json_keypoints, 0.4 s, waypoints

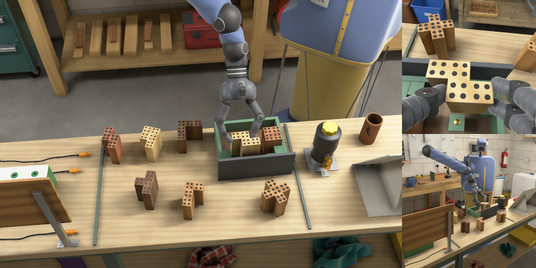R 720 -77 141, 56 37 -74, 57 -82 2, 49, tips 0 -36 176, 15 36 178, -15 36 178. Base. Camera 1534 279 1258, -53 -33 -78, -49 87 -3
{"arm": {"points": [652.9, -121.6, 229.9, 700.3, -48.7, 140.3, 739.5, -105.5, 141.4], "thumb": [0.0, -35.7, 176.4], "index": [15.2, 35.7, 178.0], "middle": [-15.2, 35.8, 178.1]}, "base": [0.0, 0.0, 0.000]}

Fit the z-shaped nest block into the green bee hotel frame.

{"arm": {"points": [652.4, -119.7, 227.6, 704.4, -53.2, 138.1, 734.9, -98.2, 138.9], "thumb": [0.0, -13.6, 170.4], "index": [15.2, 17.9, 174.0], "middle": [-15.2, 17.9, 174.1]}, "base": [0.0, -0.1, 0.000]}
